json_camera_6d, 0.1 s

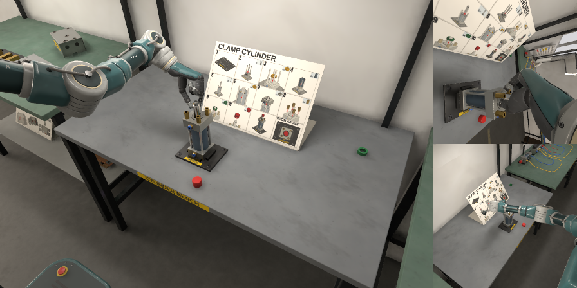R -69 -131 1001, 15 96 22, 98 -18 11, 3, tips 16 33 124, 16 59 126, 6 45 65, -10 41 58, -22 41 52. Base. Camera 771, -6 -74 -67
{"arm": {"position": [-0.069, -0.131, 1.001], "rotation": [-0.147, -0.197, 0.969, 0.977, -0.180, 0.111], "gripper": 0.003, "thumb": [0.016, 0.033, 0.124], "index": [0.016, 0.059, 0.126], "middle": [0.006, 0.045, 0.065], "ring": [-0.010, 0.041, 0.058], "little": [-0.022, 0.041, 0.052]}, "base": [0.000, 0.000, 0.000]}

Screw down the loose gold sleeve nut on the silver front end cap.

{"arm": {"position": [-0.069, -0.131, 1.001], "rotation": [-0.441, -0.104, 0.892, 0.839, -0.402, 0.368], "gripper": 0.005, "thumb": [0.016, 0.032, 0.124], "index": [0.016, 0.060, 0.126], "middle": [0.006, 0.045, 0.066], "ring": [-0.009, 0.041, 0.057], "little": [-0.022, 0.041, 0.053]}, "base": [0.000, 0.000, 0.000]}
